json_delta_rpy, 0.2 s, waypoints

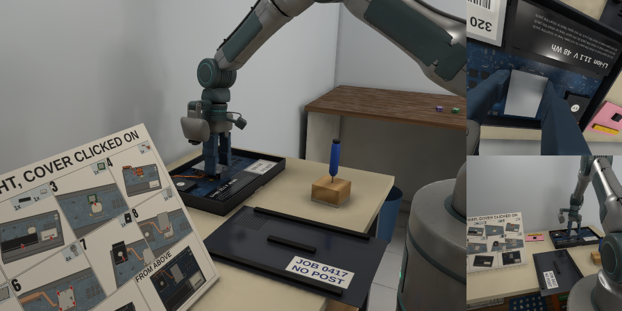R 675 -42 41, -1 16 -99, -3 99 16, 58. Base. Camera 65 802 471, 51 -79 -35, -84 -54 -1

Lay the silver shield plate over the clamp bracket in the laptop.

{"arm": {"position": {"x": 1.0, "y": 1.2, "z": -1.3}, "rotation": {"roll": 0.0, "pitch": 0.1, "yaw": -0.3}, "grip": 0.60}, "base": {"forward": -0.1, "left": -0.1, "turn_left": 0.0}}
